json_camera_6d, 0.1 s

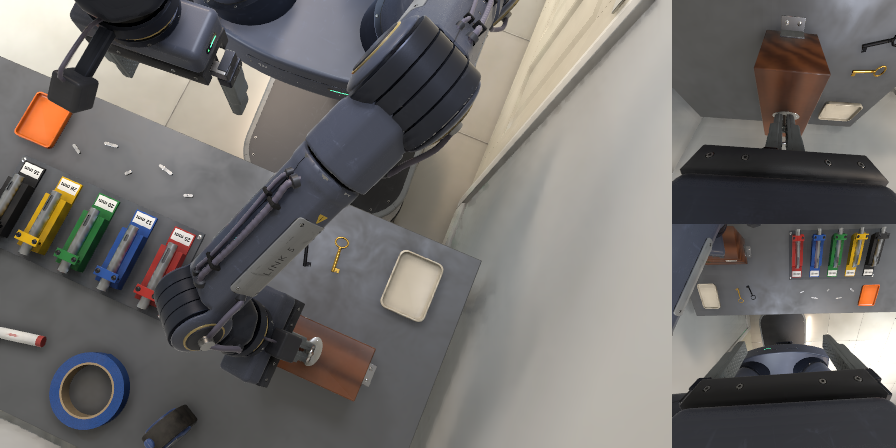R -153 -142 557, 0 21 98, -94 -33 7, 110. L -45 171 756, 46 38 80, 41 -89 19, 5. Camera 1716, 0 -21 -98
{"right": {"position": [-0.153, -0.142, 0.557], "rotation": [-0.339, 0.920, -0.197, -0.941, -0.331, 0.072], "gripper": 0.110}, "left": {"position": [-0.045, 0.171, 0.756], "rotation": [-0.788, -0.243, 0.565, 0.408, -0.894, 0.185], "gripper": 0.005}}

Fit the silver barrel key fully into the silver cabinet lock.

{"right": {"position": [-0.153, -0.142, 0.557], "rotation": [-0.339, 0.920, -0.198, -0.941, -0.332, 0.072], "gripper": 0.110}, "left": {"position": [-0.045, 0.171, 0.755], "rotation": [-0.788, -0.244, 0.565, 0.408, -0.894, 0.184], "gripper": 0.000}}
